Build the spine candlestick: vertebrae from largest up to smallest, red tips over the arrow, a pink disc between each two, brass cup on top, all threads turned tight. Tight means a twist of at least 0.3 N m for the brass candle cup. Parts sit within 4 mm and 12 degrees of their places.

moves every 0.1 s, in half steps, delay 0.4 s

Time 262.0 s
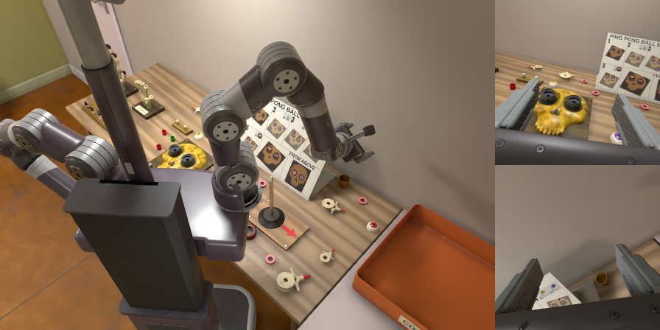C546 R580691461558550565550541424094e515601417 L399722479558507581581503442094e324666446

hold
Le506494499
Le516486493
L500498500e524480491
Le527478491
Le528478489
Le531478488
L497500501499500502495e527476491
L494500501497500508500e518474497
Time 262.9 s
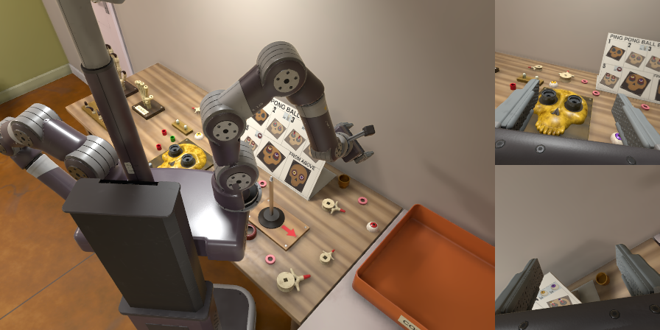C546 R579691461558550565550541424094e515601417 L399722479558507582582503442094e327664445

L490504505495500516495
L483508508491502522500
L476510511490502527495
L471510513492500532500
L468510513489500536495
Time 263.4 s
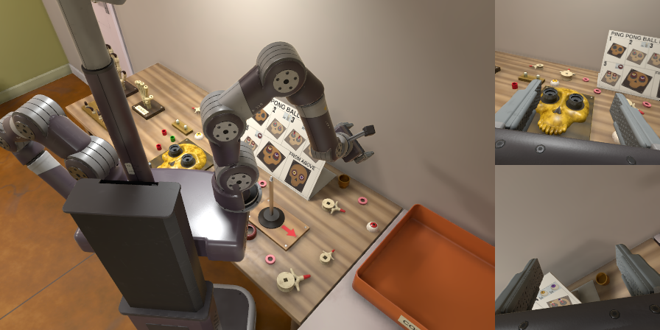C546 R580691461558550565550541424094e515601417 L398723479557510581581505442085e334658443

L464510513491500537500
L460510515491498537500
L456510515493498538500
L454508516496498537500
L449506518496498537500
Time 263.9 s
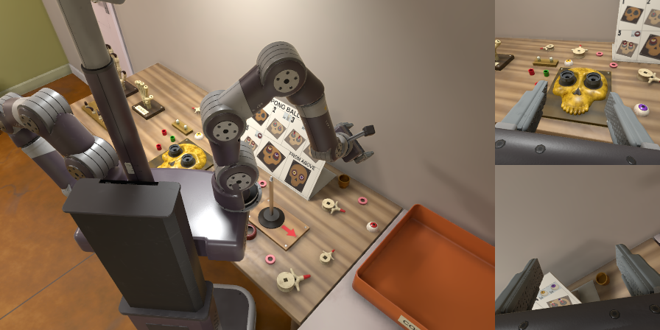C546 R579691461558550565550541424094e515601417 L391726482552533579577523440075e338644446

L446504518497496536500
L445504520497496536500
L441504522497494538500
L439502523497494538500
L438500525498492537500
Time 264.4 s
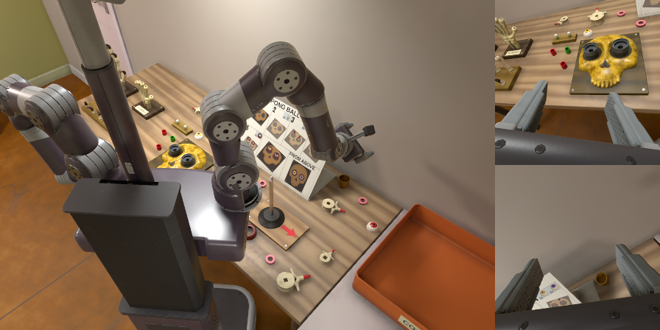C546 R580691461558550565550541424094e515601417 L379728487535552577565545439075e345632448

L434496527498490537500
L433496529497490536500e531486507
Re497502501 L430494529497488536500e531490507
Re502500501 L429494531498484534500e529496511
L428494536496482533500
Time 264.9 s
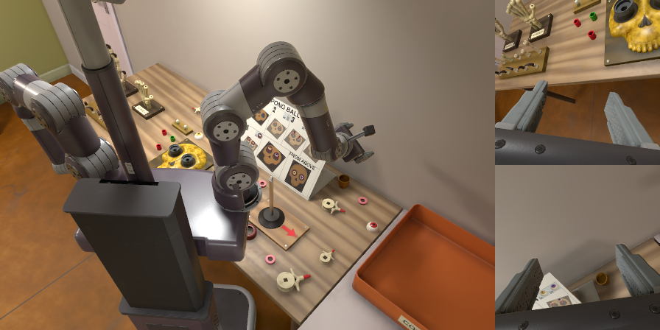C546 R580691461558550565550541424094e515601417 L362730493511562578550564442075e351626450

L429498538493480531500
L434504542489476526500
R500498500 L447512547486472519500
L470522556482468510500
L500530564480470497500
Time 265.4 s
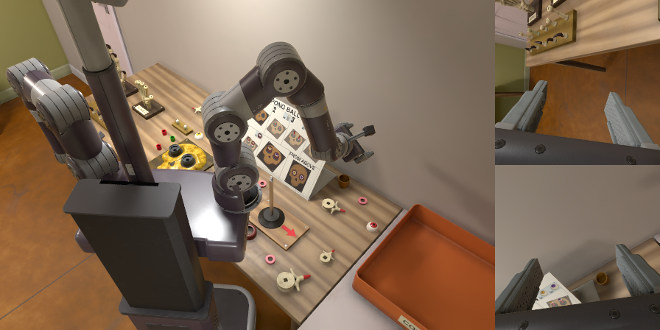C546 R580691461558550565550541424094e515601417 L343729502481563575534576444075e358624453

L537536570483476485500
L563536572486482477500
L581534567490488470500
L591528561496492469500
L596524555497496470500
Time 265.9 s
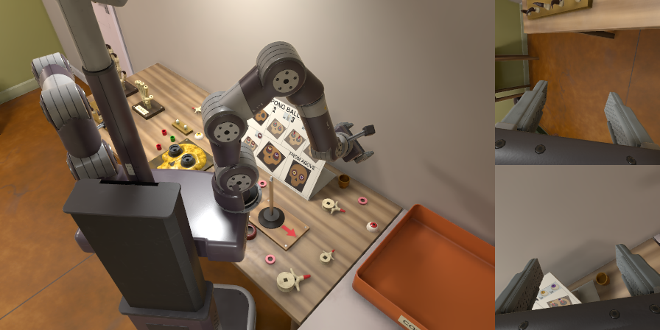C546 R579691461558550565550541424094e515601417 L335734517459571557542570442075e367627465

L599522550498500468500
L603518547499502467500
L600516543498504468500
L596514539499504471500
L594512535499502471500
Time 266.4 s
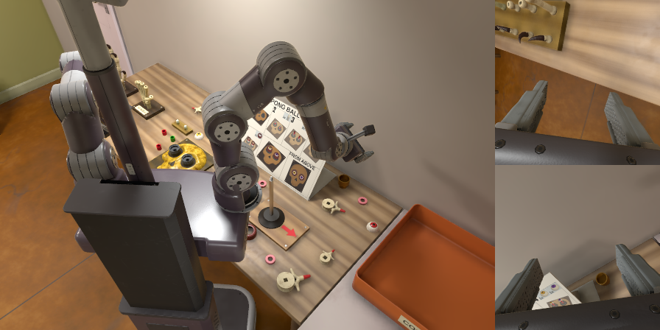C546 R580691461558550565550541424094e515601417 L359743534474584548563552442075e378631478

L599508533501502472500
L610506535502504471500
L611508538505506470500
L607508540506504471500
L605508539508502472500
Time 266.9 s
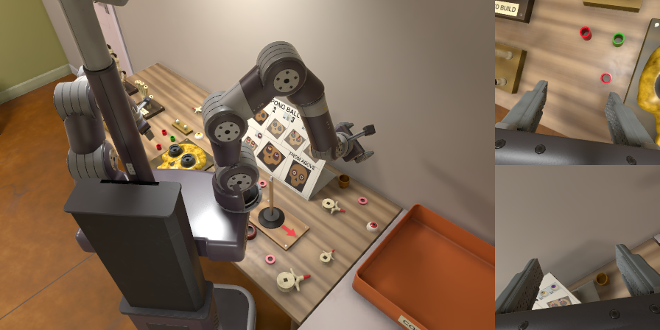C546 R580691461558550564550541424094e515601417 L385748545499589546573532440075e387641476

L602508540511502471500
L601508542511502471500
L603508543512502472500
L602508544517500473500
Re502500501 L597508544517498473500e532560517
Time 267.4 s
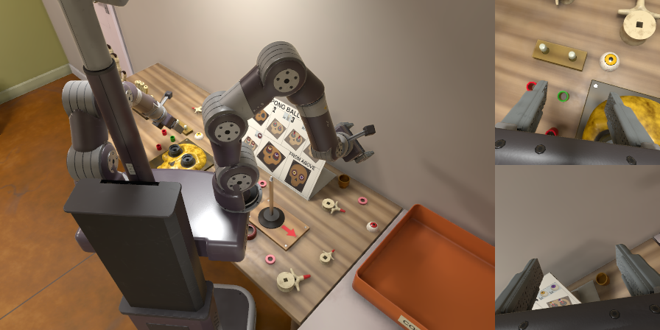C546 R580691461558550565550541424094e515601417 L415751556523584550578515439075e396656475

L587506542518496476500
L573506538519496481500
L553504528517496484500
L532502517512498489500
L512500507
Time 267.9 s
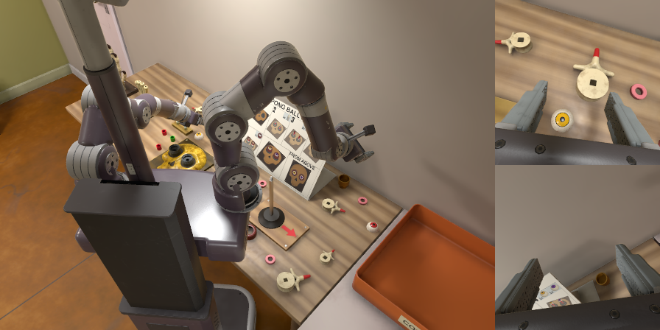C546 R580691461558550565550541424094e515601417 L443753568542569559580502440075e405672478

L499500502
hold
hold
hold
hold
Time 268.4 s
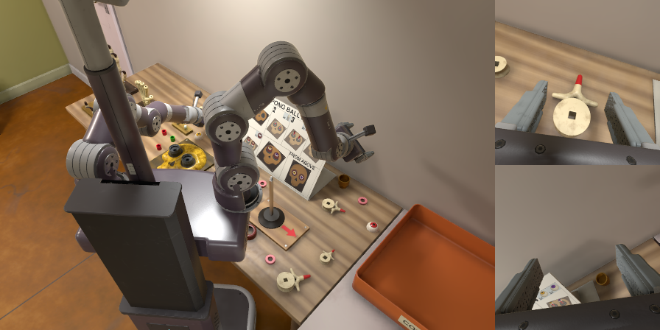C546 R580691461558550565550541424094e515601417 L455754574547559566581500442075e410682480

L497498498
L495498497
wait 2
L498496499
hold
L498506499500498500500
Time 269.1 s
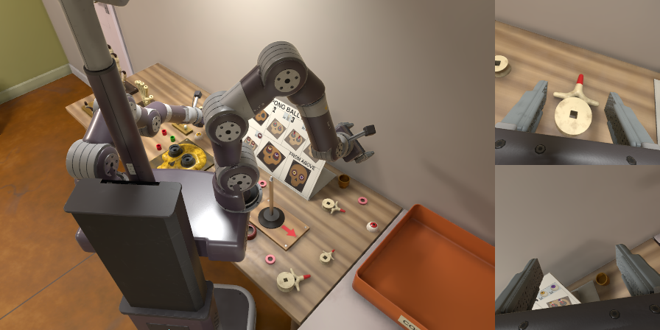C546 R580691461558550565550541424094e515601417 L454754574547559566581500442075e410683480

L501520498
L502536497500498500500
L501548498501496498500
L499552497
L499548497500498500500
L498538499
